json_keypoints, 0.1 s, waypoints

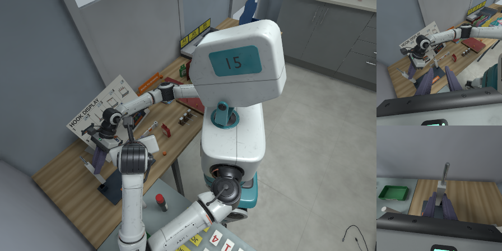R 612 149 194, 31 66 -69, 85 -51 -11, 19. L 373 116 417, 35 -61 -71, -87 -50 0, 38. Base. Camera 106 470 1012, 13 -59 -79, -99 -15 -5
{"right": {"points": [575.5, 70.4, 276.9, 595.6, 159.3, 196.4, 629.1, 139.2, 192.2]}, "left": {"points": [331.3, 189.2, 501.5, 348.2, 101.2, 416.5, 398.8, 130.2, 416.6]}, "base": [0.0, 0.0, 0.000]}

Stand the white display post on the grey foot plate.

{"right": {"points": [586.8, 87.7, 249.7, 617.7, 168.3, 165.8, 635.2, 158.6, 165.3]}, "left": {"points": [331.6, 189.0, 501.2, 348.3, 100.9, 416.4, 398.9, 129.6, 416.4]}, "base": [0.4, 0.1, 0.000]}
